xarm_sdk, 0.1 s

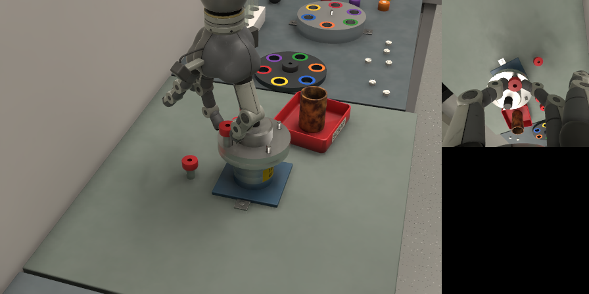R 582 -59 144, 0 0 -100, 87 -50 0, 23, tips 0 -25 176, 30 116 164, 0 21 177, -30 120 161. Camera 325 706 711, 26 -75 -61, -95 -31 -2
arm.set_servo_cartesian([581.9, -59.4, 144.1, 180.0, 0.1, 60.1])
arm.set_gripper_position(127)
arm.move_thumb(0.0, -25.1, 175.5)
arm.move_index(30.3, 116.4, 164.0)
arm.move_middle(0.0, 21.0, 177.4)
arm.move_ring(-30.3, 120.2, 160.7)

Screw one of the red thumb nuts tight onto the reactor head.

arm.set_servo_cartesian([582.0, -59.9, 145.1, 180.0, 0.1, 50.0])
arm.set_gripper_position(43)
arm.move_thumb(0.0, -0.3, 165.0)
arm.move_index(30.3, 111.1, 167.4)
arm.move_middle(0.0, -14.9, 159.1)
arm.move_ring(-30.3, 112.2, 166.7)
